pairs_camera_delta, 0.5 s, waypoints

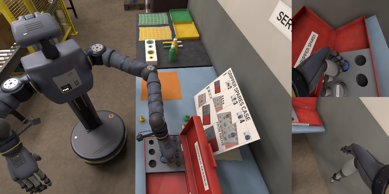R -391 281 616, 4 62 78, 60 61 -52, 96, tips 15 -12 123, 21 106 124, 4 106 125, -13 107 122, -28 104 102. L 97 304 813, 4 63 78, -51 -66 55, 5, tips 15 -35 124, 23 -57 125, 6 -54 125, -10 -43 56, -22 -42 51. Base. Camera 880, -4 -63 -78

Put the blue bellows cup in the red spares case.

R: position x=+0 y=+0 z=+0 | L: position x=+0 y=+0 z=+0 rotation rx=+0.1 ry=+0.0 rz=-0.1 grip=+11 thumb thumb_x=+1 thumb_y=+6 thumb_z=+0 index index_x=+0 index_y=-5 index_z=+0 middle middle_x=+0 middle_y=-6 middle_z=+0 ring ring_x=+0 ring_y=+0 ring_z=+0 little little_x=+0 little_y=+0 little_z=+0 | base forward=+0 left=+0 turn_left=+0.0
